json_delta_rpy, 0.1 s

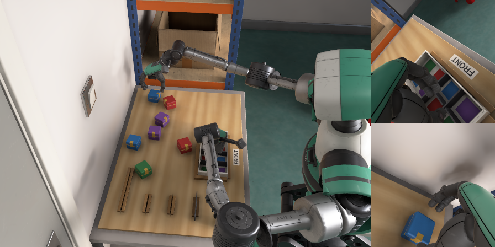R 744 -350 72, 0 1 -100, 100 -4 0, 60, tips 15 10 124, 24 84 125, 6 84 125, -10 40 66, -22 39 59. L 421 -45 78, 1 1 -100, 11 99 1, 24, tips 15 -27 124, 24 -66 125, 7 -67 126, -10 -40 66, -21 -39 59. Base. Camera 345 778 1016, 16 -70 -70, -97 -23 1

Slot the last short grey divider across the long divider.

{"left": {"position": {"x": 4.1, "y": 21.3, "z": 1.3}, "rotation": {"roll": 0.1, "pitch": 0.1, "yaw": -10.0}}}
